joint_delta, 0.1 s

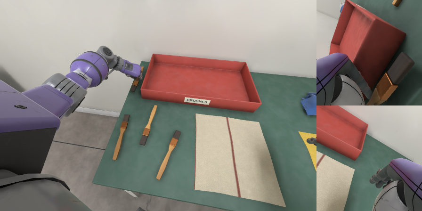R joints 116 82 -108 130 52 -53 54, 432 -272 183, 0 0 -100, 99 14 0, 96, tips 15 -12 123, 21 106 124, 4 106 125, -13 107 122. L joints 60 41 -16 41 88 -62 -117, 595 438 34, 48 14 -87, -33 95 -2, 6, tips 15 -32 124, 15 -60 126, 6 -45 63, -10 -42 56. Torso joints 470. Base. Head 30 52. Camera 133 37 551, 53 31 -79, 50 -87 0

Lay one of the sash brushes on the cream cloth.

L475528506576499491556494t502481494i503519493m500500499r500500500 B500500500
